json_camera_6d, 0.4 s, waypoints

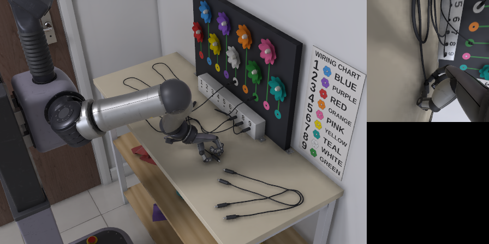R 110 124 1476, 45 89 8, 81 -44 39, 13, tips 13 22 90, 14 58 91, 6 37 62, -8 34 55. Base. Camera 1013, -6 -79 -62
{"arm": {"position": [0.110, 0.124, 1.476], "rotation": [-0.385, 0.114, 0.916, 0.808, -0.438, 0.394], "gripper": 0.013, "thumb": [0.013, 0.022, 0.090], "index": [0.014, 0.058, 0.091], "middle": [0.006, 0.037, 0.062], "ring": [-0.008, 0.034, 0.055]}, "base": [0.000, 0.000, 0.000]}

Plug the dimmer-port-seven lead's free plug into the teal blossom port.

{"arm": {"position": [0.111, 0.125, 1.477], "rotation": [-0.386, 0.115, 0.915, 0.808, -0.438, 0.395], "gripper": 0.007, "thumb": [0.014, 0.026, 0.091], "index": [0.014, 0.052, 0.092], "middle": [0.006, 0.037, 0.062], "ring": [-0.008, 0.034, 0.055]}, "base": [0.000, 0.000, 0.000]}
